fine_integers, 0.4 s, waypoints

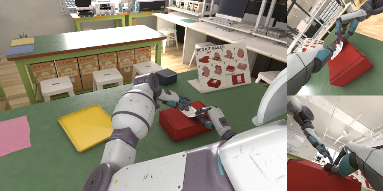R 591 -114 100, 88 -4 -47, 45 -21 87, 0, tips 22 52 152, 26 66 154, 9 56 79. L 697 -5 85, 22 -10 -97, 9 99 -8, 35, tips 72 -128 91, 38 -177 119, 6 -189 126. Base. Camera 54 486 685, 75 -41 -53, -48 -88 -1
59053,-11357,10015,17540,13805,10244,0,2197,5178,15219,2552,6649,15425,868,5559,7901,69659,-549,8521,1255,29087,-1296,3492,7248,-12786,9136,3773,-17692,11941,625,-18944,12599,0,0,0

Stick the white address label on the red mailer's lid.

59038,-11330,10030,17518,13841,10269,0,2353,6486,14725,2732,5199,14806,868,5567,7901,69663,-657,4830,1267,29048,-1386,3442,7217,-12798,9134,3759,-17669,12020,558,-18903,12636,8,-7,0
